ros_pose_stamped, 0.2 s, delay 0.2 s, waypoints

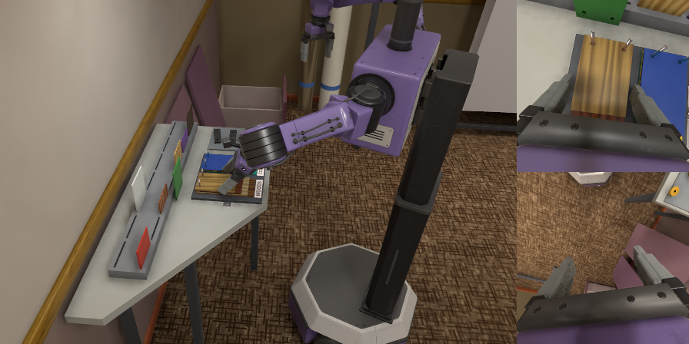R 383 -291 257, 0 0 -100, 62 79 0, 94. L 449 283 42, 55 23 -80, 38 -92 0, 94. Base. Camera -114 1199 935, 34 -70 -63, -89 -45 2
right_pose: {position: {x: 0.3829, y: -0.2914, z: 0.2570}, orientation: {x: 0.326, y: 0.945, z: 0.002, w: 0.000}}
right_gripper: {position: 0.0940}
left_pose: {position: {x: 0.4489, y: 0.2827, z: 0.0416}, orientation: {x: -0.931, y: -0.186, z: -0.308, w: 0.062}}
left_gripper: {position: 0.0940}
base: {forward: 0.0000, left: 0.0000, turn_left: 0.000}

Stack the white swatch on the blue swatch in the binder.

right_pose: {position: {x: 0.3828, y: -0.2914, z: 0.2570}, orientation: {x: 0.322, y: 0.947, z: 0.001, w: -0.001}}
left_pose: {position: {x: 0.4487, y: 0.2826, z: 0.0518}, orientation: {x: -0.931, y: -0.185, z: -0.307, w: 0.062}}
base: {forward: -0.0001, left: 0.0000, turn_left: 0.001}
